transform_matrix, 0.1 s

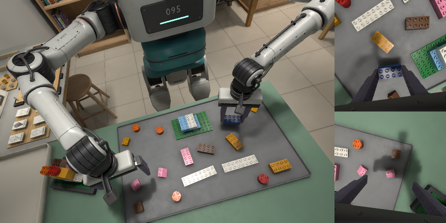R 559 -288 882, 0 -1 -100, 12 -99 0, 128. L 421 137 833, 1 0 -100, -35 -94 0, 62. Base. Camera 718 -96 1470, -54 -1 -84, 21 97 -15
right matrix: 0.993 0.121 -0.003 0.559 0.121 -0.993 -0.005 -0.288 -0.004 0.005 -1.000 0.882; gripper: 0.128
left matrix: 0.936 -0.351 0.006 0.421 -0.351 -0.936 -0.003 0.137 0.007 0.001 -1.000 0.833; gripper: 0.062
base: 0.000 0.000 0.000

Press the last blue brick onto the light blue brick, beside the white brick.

right matrix: 0.993 0.122 -0.003 0.559 0.122 -0.993 -0.005 -0.288 -0.004 0.005 -1.000 0.881
left matrix: 0.813 -0.582 0.000 0.412 -0.582 -0.813 0.001 0.111 -0.001 -0.001 -1.000 0.850; gripper: 0.053
